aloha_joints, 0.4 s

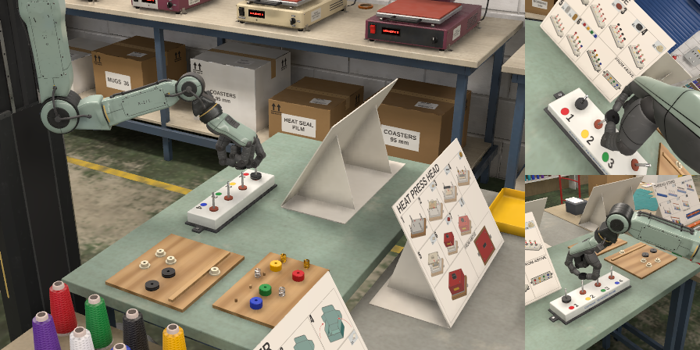R joints -37 -6 111 -12 -71 18, 457 261 98, 0 0 -100, 94 33 0, 15, tips 23 33 129, 23 79 130, 8 54 75, -14 51 68. Torso joints 836. Base. Camera 1587 -1248 988, -52 74 -43, 82 57 -2
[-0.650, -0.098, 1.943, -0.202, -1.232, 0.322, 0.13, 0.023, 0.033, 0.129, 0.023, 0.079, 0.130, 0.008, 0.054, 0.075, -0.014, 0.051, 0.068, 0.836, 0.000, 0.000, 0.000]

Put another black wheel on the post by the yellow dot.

[-0.650, -0.097, 1.928, -0.189, -1.214, 0.311, 0.00, 0.023, 0.036, 0.127, 0.024, 0.075, 0.129, 0.008, 0.054, 0.076, -0.014, 0.051, 0.068, 0.836, 0.000, 0.000, 0.000]
